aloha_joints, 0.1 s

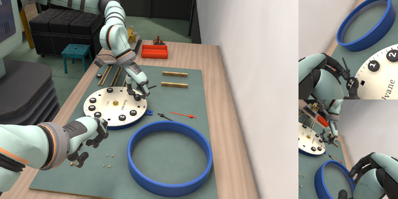R joints 67 97 -70 104 -39 46 95, 490 -311 172, 15 27 -95, 45 84 31, 17, tips 14 18 90, 14 60 92, 5 37 62. L joints 74 40 -69 104 65 -79 81, 522 14 64, 1 -1 -100, -90 44 -1, 10, tips 15 -23 91, 15 -53 92, 6 -37 53. Torso joints 216. Base. Camera 621 -597 520, -8 79 -60, 99 12 3
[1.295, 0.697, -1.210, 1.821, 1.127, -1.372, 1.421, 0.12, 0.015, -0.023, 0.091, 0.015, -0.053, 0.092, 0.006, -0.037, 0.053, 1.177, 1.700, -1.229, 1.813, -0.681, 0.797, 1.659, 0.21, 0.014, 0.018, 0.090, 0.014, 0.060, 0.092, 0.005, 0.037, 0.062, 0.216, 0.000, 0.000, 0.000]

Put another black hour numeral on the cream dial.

[1.280, 0.624, -1.227, 1.759, 1.062, -1.415, 1.523, 0.00, 0.015, -0.032, 0.086, 0.017, -0.043, 0.087, 0.006, -0.037, 0.054, 1.179, 1.701, -1.229, 1.816, -0.682, 0.794, 1.663, 0.21, 0.013, 0.018, 0.090, 0.013, 0.060, 0.092, 0.005, 0.037, 0.062, 0.216, 0.000, 0.000, 0.000]
